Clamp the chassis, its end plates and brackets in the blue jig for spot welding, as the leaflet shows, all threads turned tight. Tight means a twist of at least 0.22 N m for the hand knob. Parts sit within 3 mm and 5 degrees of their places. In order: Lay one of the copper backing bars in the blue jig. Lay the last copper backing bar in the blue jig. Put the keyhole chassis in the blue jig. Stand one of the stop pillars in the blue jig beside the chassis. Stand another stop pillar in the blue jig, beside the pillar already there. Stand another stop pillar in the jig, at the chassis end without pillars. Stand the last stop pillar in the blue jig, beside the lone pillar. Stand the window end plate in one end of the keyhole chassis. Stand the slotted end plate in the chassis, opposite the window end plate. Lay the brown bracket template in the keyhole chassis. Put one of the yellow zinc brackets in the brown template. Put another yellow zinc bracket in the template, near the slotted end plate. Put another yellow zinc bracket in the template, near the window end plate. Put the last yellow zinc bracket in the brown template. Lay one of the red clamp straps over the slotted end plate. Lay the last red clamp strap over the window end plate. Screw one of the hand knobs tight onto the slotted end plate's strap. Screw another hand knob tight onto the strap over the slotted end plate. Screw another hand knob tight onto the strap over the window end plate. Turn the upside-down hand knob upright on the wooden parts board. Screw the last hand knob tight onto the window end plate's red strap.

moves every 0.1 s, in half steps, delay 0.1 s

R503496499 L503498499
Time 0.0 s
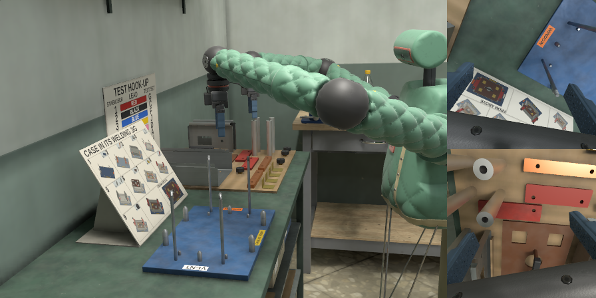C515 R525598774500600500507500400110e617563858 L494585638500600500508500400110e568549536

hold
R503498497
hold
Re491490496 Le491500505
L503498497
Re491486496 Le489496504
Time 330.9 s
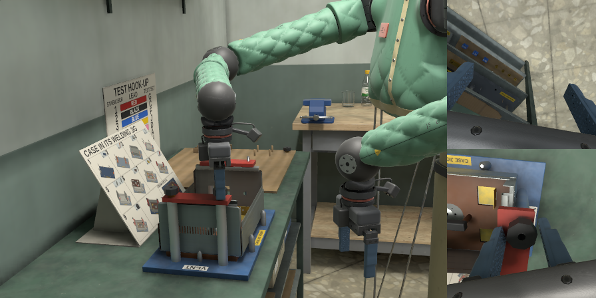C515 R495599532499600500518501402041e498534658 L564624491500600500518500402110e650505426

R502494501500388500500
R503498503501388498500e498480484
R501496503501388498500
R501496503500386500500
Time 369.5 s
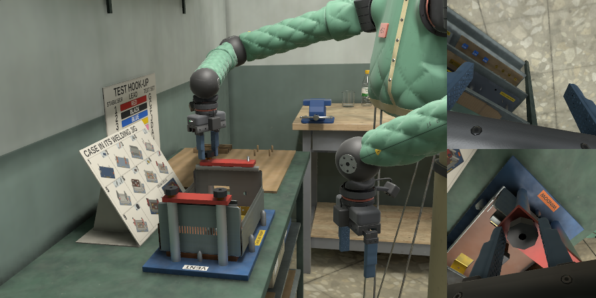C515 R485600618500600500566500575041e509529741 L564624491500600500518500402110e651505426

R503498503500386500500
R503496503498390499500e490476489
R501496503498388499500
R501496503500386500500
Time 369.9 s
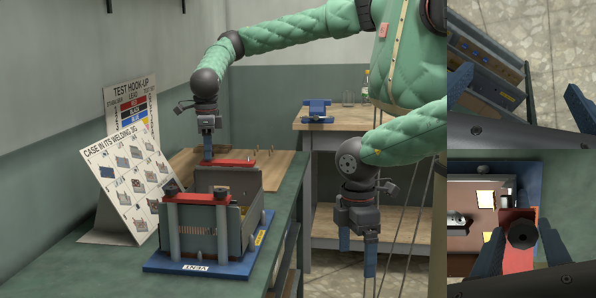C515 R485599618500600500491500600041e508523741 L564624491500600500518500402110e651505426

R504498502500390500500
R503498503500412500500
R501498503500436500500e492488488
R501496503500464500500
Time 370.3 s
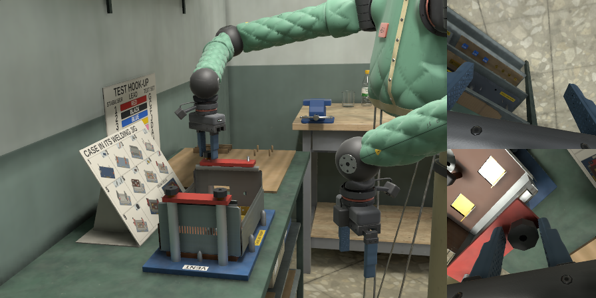C515 R485600618500600500425500566041e507520740 L564624491500600500518500402110e651505426

hold
hold
R501498503500502500460
hold
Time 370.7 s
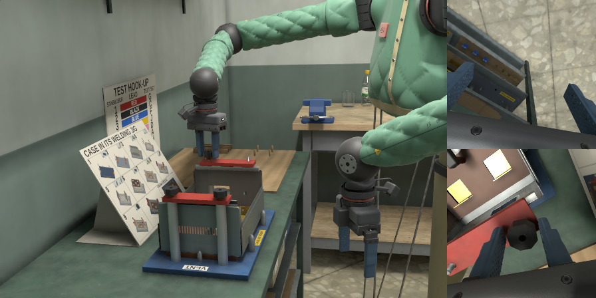C515 R485599618500600501416500554041e506518740 L564624491500600500518500402110e651505426

hold
hold
hold
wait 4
R504498502499544502500
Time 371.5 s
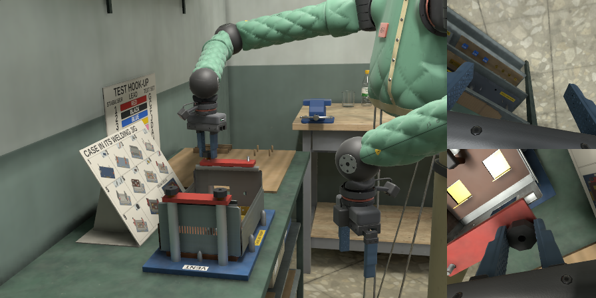C515 R485599618501600501416500554031e506518740 L564624491500600500518500402110e651505426

R504498502499588502500
R504498502499608502500e503526497
R504498502499612502500
R504498502500610500500e502524494
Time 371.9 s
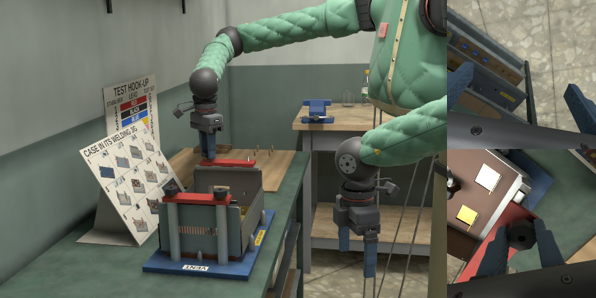C515 R485599618501600500444500583031e507521740 L564624491500600500518500402110e651504426

R504498500500612500500
R504498500499612502500
R504498500499612502500e503526493
R504498500500612500500
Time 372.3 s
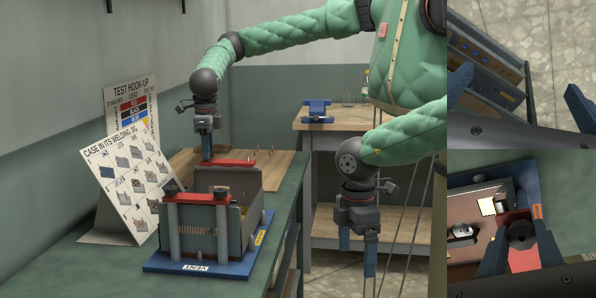C515 R485599618500600500530500595031e509526741 L564624491500600500518500402110e651504426

R503498499500614500500
R503498497500612500500e502526490
R503498497499612502500
R503498497499610502500
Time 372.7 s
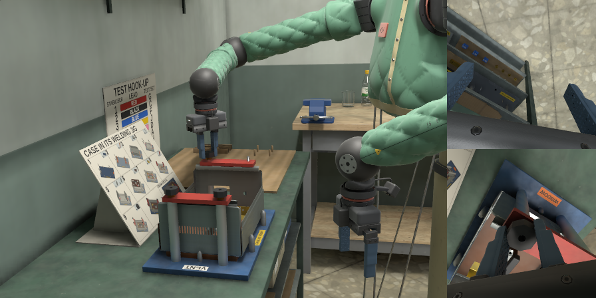C515 R485600618500600500590500544031e510531742 L564624491500600500518500402110e651504426

R502498496500612500500
R502498496500612500500e505530489
R502498496499612502500
R501498498499614502500
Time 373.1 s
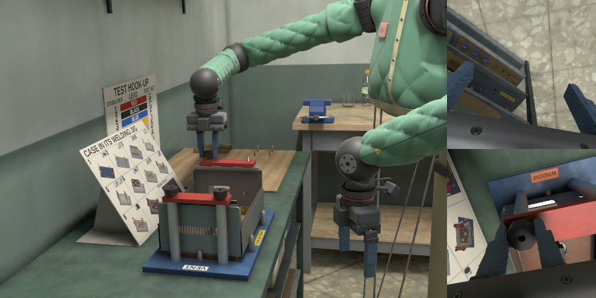C515 R485600619500600500597500477031e512536742 L564624491500600500518500402110e651504426

R499498497499612502500e505530489
R499498497499612502500
R499498497499614502500
R499498497500612500500
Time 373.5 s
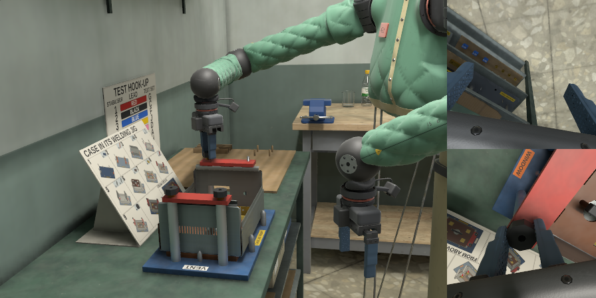C515 R485600618500600500550500414031e514542741 L564624491500600500518500402110e651505426

R498498499500614500500e506530485
R498498499500612500500
R498498499502610501500
R498498499502612501500
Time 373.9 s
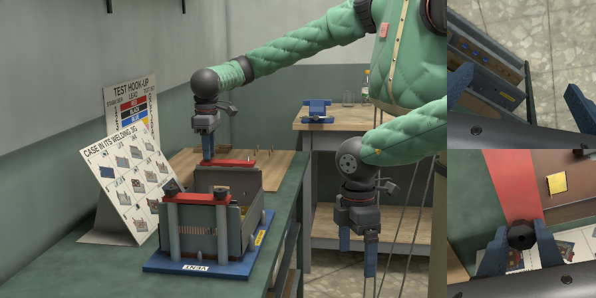C515 R485600618500600500473500404031e516549741 L564624491500600500518500402110e651505426

R499498502500610500500e509534484
R499498502500590500500
R499498502500566500500
R499498502500542500500
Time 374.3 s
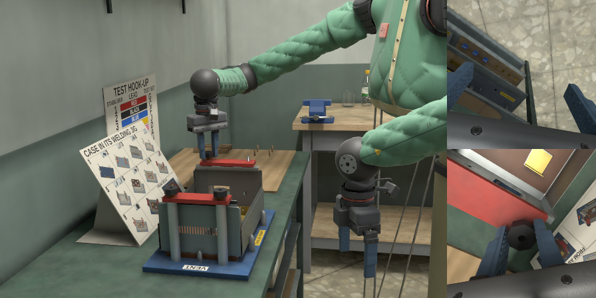C515 R485600618500600500410500456031e519556739 L564624491500600500518500402110e651505426

R499498502500524500510
R501498503500510500500
hold
hold
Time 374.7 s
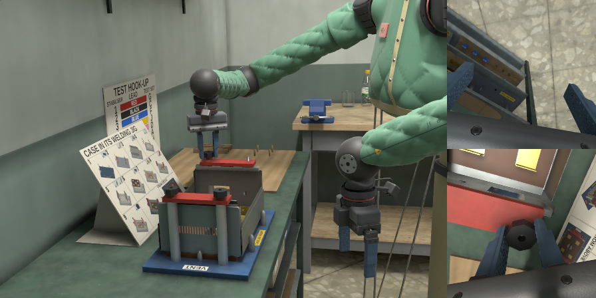C515 R485600618500600500403500476040e520558739 L564624491500600500518500402110e651505426

R501496503500492500500
R503496503500454500500
R503496503500414500500e484470497
R501496503500394500500
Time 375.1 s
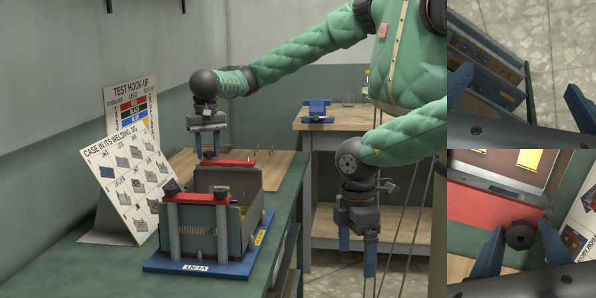C515 R485600618500600500407500463041e519557739 L564624491500600500518500402110e651505426

R501496503500390500500
R501498503500388500500e481466498
R501498503498388499500
R501498503498388499500
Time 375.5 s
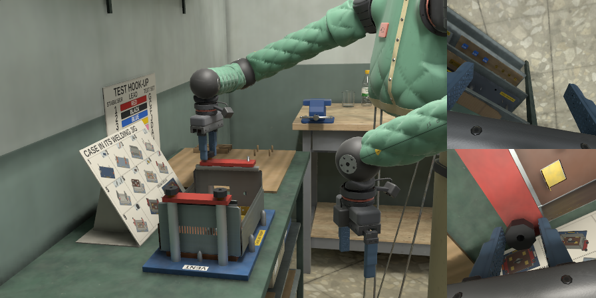C515 R485600618500600501461500408041e516549740 L564624491500600500518500402110e651505426

R504498502500390500500e485468495
R504496502500388500500
R502496501500386500500
R501496503500388500500
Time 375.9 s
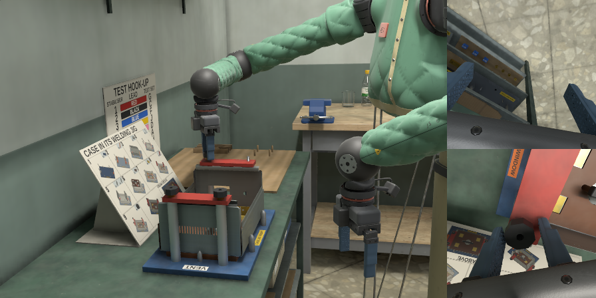C515 R485600618500600500530500405041e514542741 L564624491500600500518500402110e651504426

R501496503500388500500e485470494
R501496503500390500500
R503498503500388500500
R503498503500388500500
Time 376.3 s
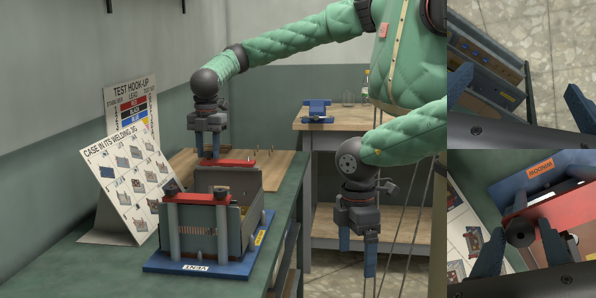C515 R485600618500600500594500466041e512536741 L564624491500600500518500402110e651505426

R501498503500388500500e487472490
R501496503500390500500
R501496503500388500500
R503498503500388500500
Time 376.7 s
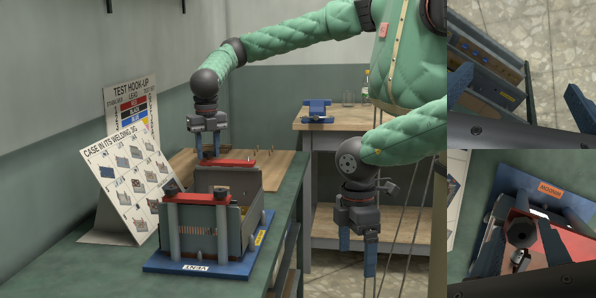C515 R485600618500600500589500545041e510530741 L564624491500600500518500402110e651504426

R503498503500388500500e489476491
R501496503500388500500
R502496501498388499500
R502498501498386499500
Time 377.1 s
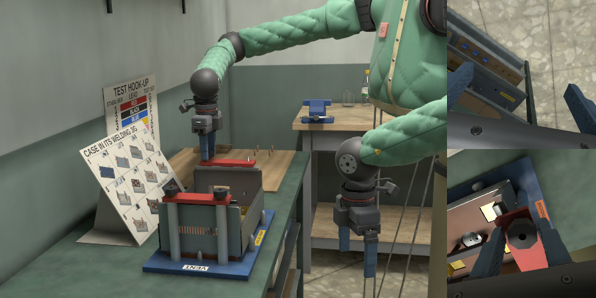C515 R485600618500600500529500596041e508525741 L564624491500600500518500402110e651504426

R503498503500386500500e489476486
R503498503500390500500
R501496503500394500500
R501498503500412500500
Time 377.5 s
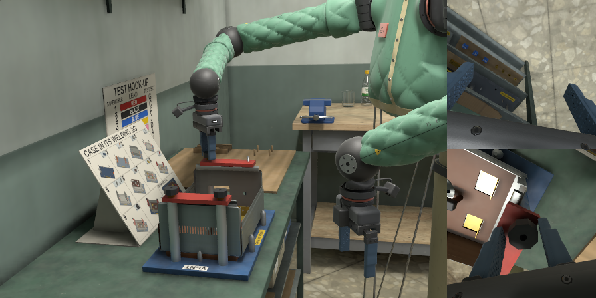C515 R485600618500600500449500586041e507520740 L564624491500600500518500402110e651504426

R501496503500436500500
R503496503500464500500
hold
R501498503
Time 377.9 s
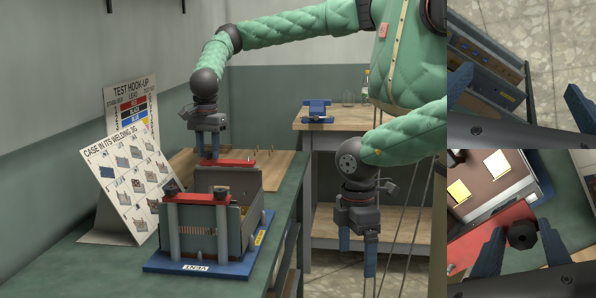C515 R485600618500600501415500552041e506518740 L564624491500600500518500402110e651504426

R501498503498500499460
hold
hold
hold
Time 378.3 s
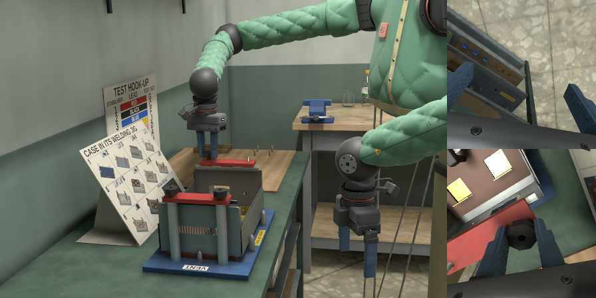C515 R485600618501600500414500552031e506518740 L564624491500600500518500402110e651504426

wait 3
R504498502500546500500e497506492
R504498502500590500500
R504498502500612500500
R504498502500612500500
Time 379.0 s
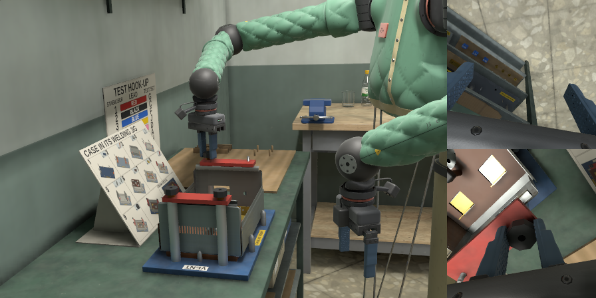C515 R485600618501600500434500575031e507519740 L564624491500600500518500402110e651505426

R504498502500612500500e501522492
R504498502500612500500
R504498500500616500500
R504498500500612500500
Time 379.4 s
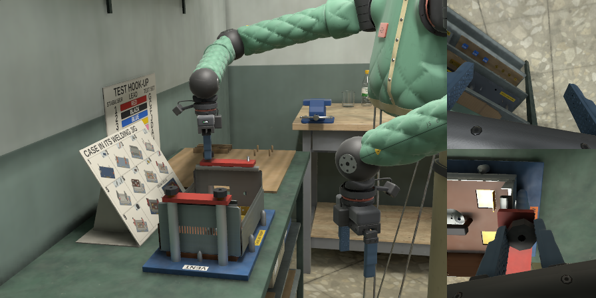C515 R485600618500600499509500600031e508524741 L564624491500600500518500402110e651504426

R504498500500614500500
R503498499500612500500e501524487
R503498499500612500500
R503498497500612500500
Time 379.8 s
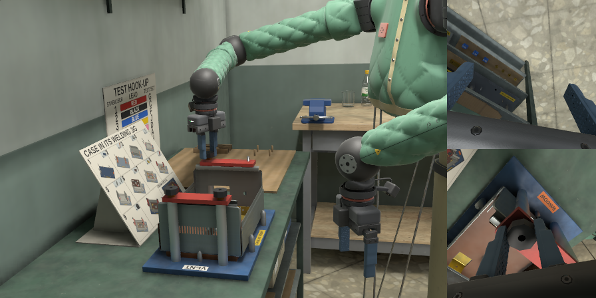C515 R485600618500600499578500562031e510529742 L564624491500600500518500402110e651504426

R503498497500614500500
R502498496500612500500e503528488
R502498496500610500500
R501498498500614500500
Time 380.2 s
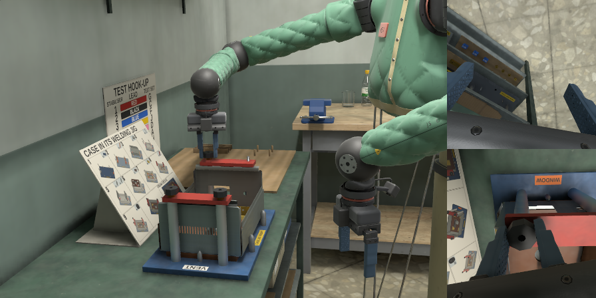C515 R485600618500600500599500487031e511535742 L564624491500600500518500402110e651504426

R501498498500614500500e505532489
R501498498500610500500
R499498497500612500500
R499498497500614500500e507532488
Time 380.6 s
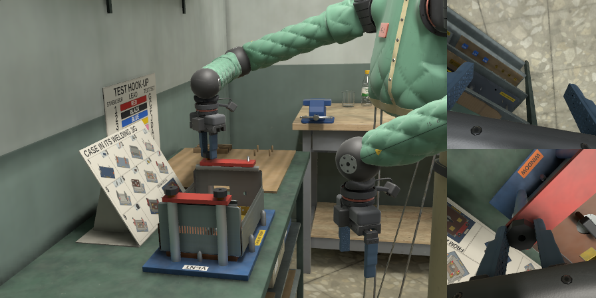C515 R485600618500600500560500420031e513541742 L564624491500600500518500402110e651505426

R498498499500614500500
R498498499500612500500
R498498499500612500500e508534486
R498498499500614500500
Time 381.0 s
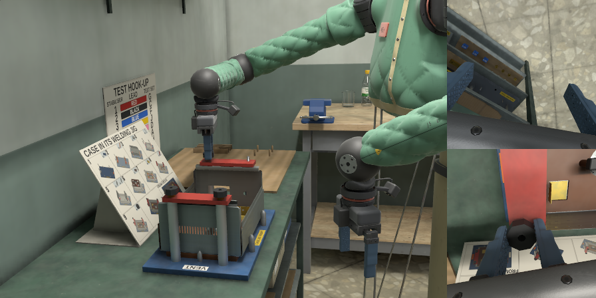C515 R485600618500600500492500400031e516547741 L564624491500600500518500402110e650504426

R500498500500612500500
R500498500500606500500e509536484
R499498502500590500500
R499498502500568500500
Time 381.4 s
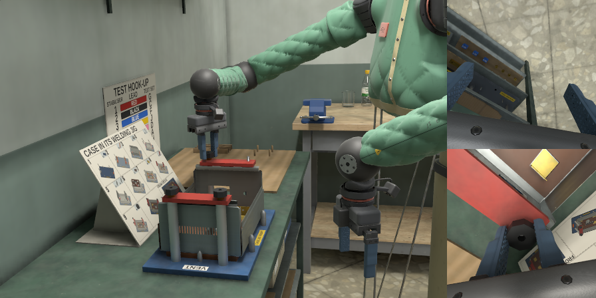C515 R485600618500600500417500444031e519554740 L564624491500600500518500402110e650504426

R499498502500542500500
R501498503500524500510
hold
hold
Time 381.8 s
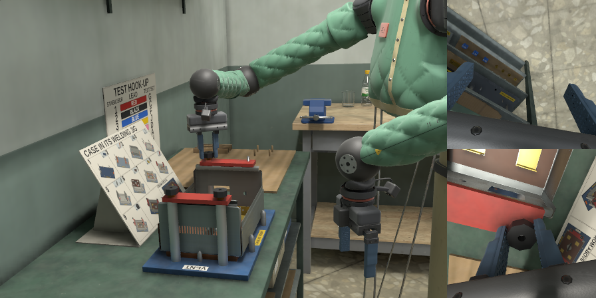C515 R485600618500600500403500475031e520558739 L564624491500600500518500402110e651505426

hold
R501498503500494500500
R502496501500456500500
R502496501500414500500e482468497
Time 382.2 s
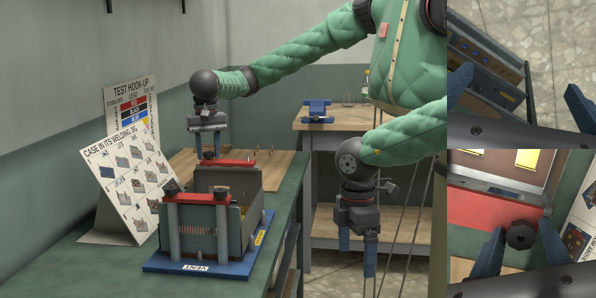C515 R485600618500600500403500475041e520558739 L564624491500600500518500402110e651505426

R501496503500392500500
R500498504500390500500
R503498503500388500500e482466501
R501496503498388499500
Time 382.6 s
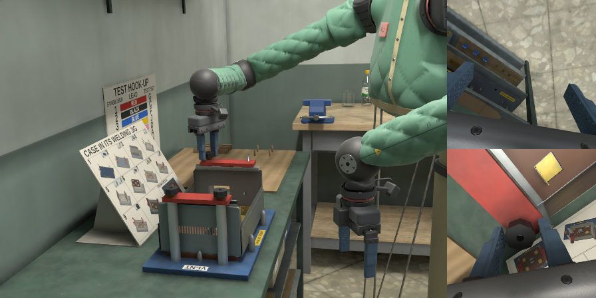C515 R485600618500600501434501425041e517551740 L564624491500600500518500402110e650504426

R501496503498386499500
R504498502500388500500e485470495
R504496502500388500500
R501496503500390500500
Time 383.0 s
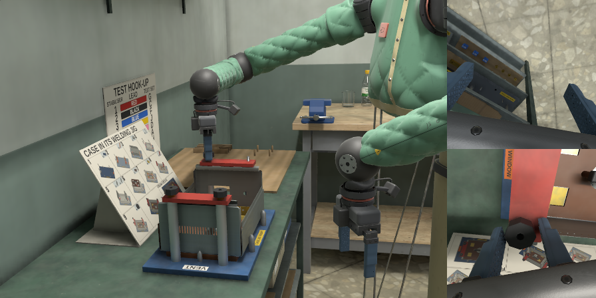C515 R485600618500600500510500401041e514544741 L564624491500600500518500402110e651505426

R501496503500388500500e485470494
R503498503500390500500
R501496503500388500500
R501498503500388500500
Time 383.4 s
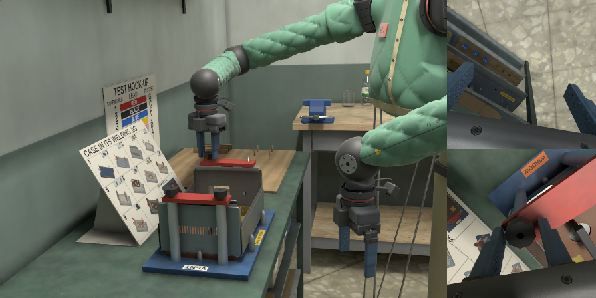C515 R485600618500600500585500447041e512537741 L564624491500600500518500402110e651504426

R501498503500388500500e487474490
R503498503500388500500
R501496503500388500500
R503496503500388500500e489476491
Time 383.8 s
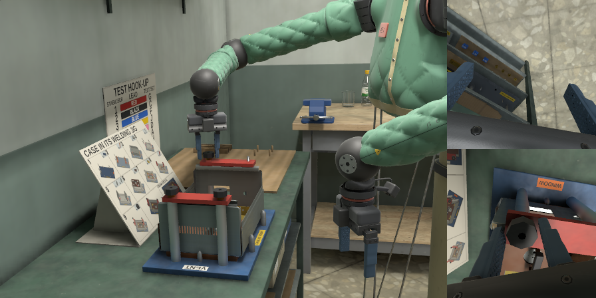C515 R485600618500600500597500525041e510532741 L564624491500600500518500402110e651504426

R502496501500388500500
R501498503500388500500
R501498503500386500500e490480489
R503498503500386500500
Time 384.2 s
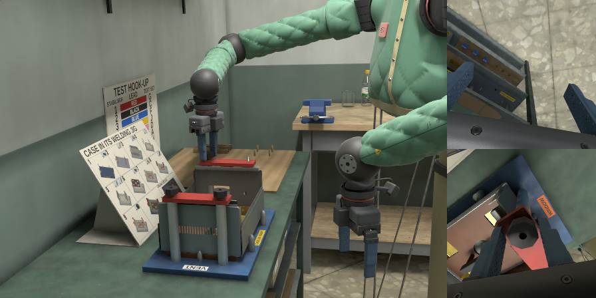C515 R485600618500600500549500587041e509527741 L564624491500600500518500402110e651504426

R504496502500388500500
R503498503500388500500e490476489
R501496503498388499500
R501496503500392500500
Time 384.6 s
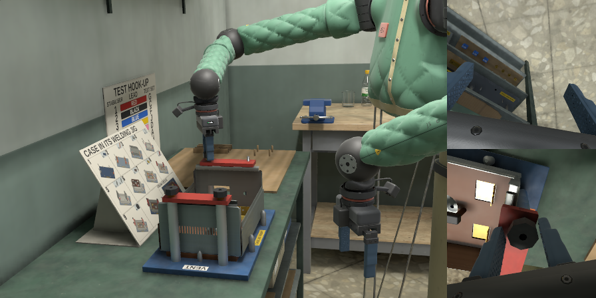C515 R485600618500600500469500595041e507522740 L564624491500600500518500402110e651504426

R501498503500412500500
R501498503500436500500
R501498503500466500500
R504496502500488500500
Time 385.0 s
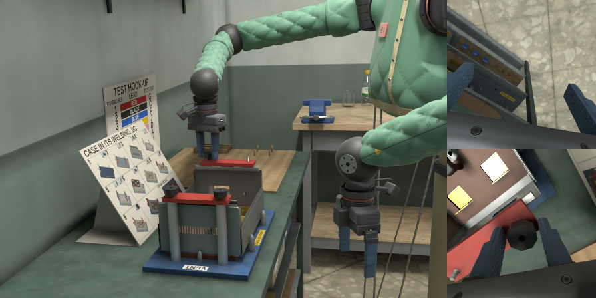C515 R485600618500600500418500557041e506518740 L564624491500600500518500402110e651504426

hold
R501498503500500500460
R501498503
hold
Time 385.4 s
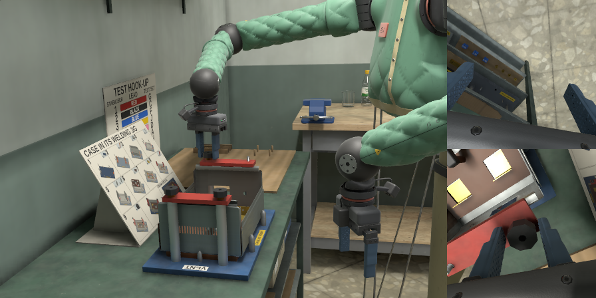C515 R485600618500600501415500552041e506518740 L564624491500600500518500402110e651504426

hold
hold
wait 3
R504498502498544499500e499510493
R504498502498586499500
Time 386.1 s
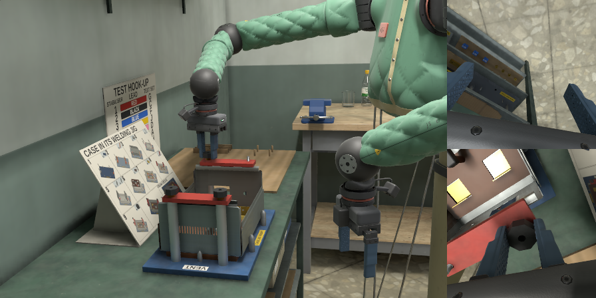C515 R485600618500600501415500552031e506518740 L564624491500600500518500402110e651504426

R504498502498606499500
R504498502498608499500e502524494
R504498502498608499500
R504498500499608502500
